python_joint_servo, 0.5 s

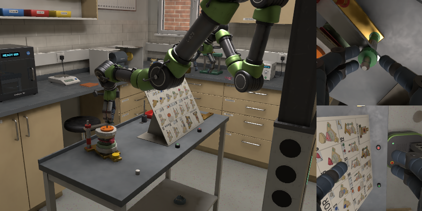R joints 32 4 134 22 -102 157, 427 -392 332, 0 0 -100, -100 -3 0, 61, tips 0 -40 146, 12 39 147, -12 38 147. L joints -8 32 59 28 -75 118, 664 103 137, -6 13 -99, 40 -91 -14, 27, tips 0 23 146, 12 -21 146, -12 -22 147. Torso joints 837. Base. Camera -207 1046 590, 52 -81 -29, -84 -54 2
right.servo_j([0.564, 0.069, 2.338, 0.377, -1.778, 2.744])
right.gripper.move(0.061)
right.move_thumb(0.000, -0.040, 0.146)
right.move_index(0.012, 0.039, 0.147)
right.move_middle(-0.012, 0.038, 0.147)
left.servo_j([-0.143, 0.555, 1.035, 0.484, -1.305, 2.066])
left.gripper.move(0.027)
left.move_thumb(0.000, 0.023, 0.146)
left.move_index(0.012, -0.021, 0.146)
left.move_middle(-0.012, -0.022, 0.147)
torso.move(0.837)
base.move(0.000, 0.000, 0.000)

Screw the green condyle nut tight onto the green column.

right.gripper.move(0.062)
right.move_middle(-0.012, 0.039, 0.147)
left.servo_j([-0.133, 0.636, 0.897, 0.550, -1.595, 1.449])
left.gripper.move(0.006)
left.move_thumb(0.000, 0.015, 0.144)
left.move_index(0.012, -0.016, 0.146)
left.move_middle(-0.012, -0.016, 0.146)
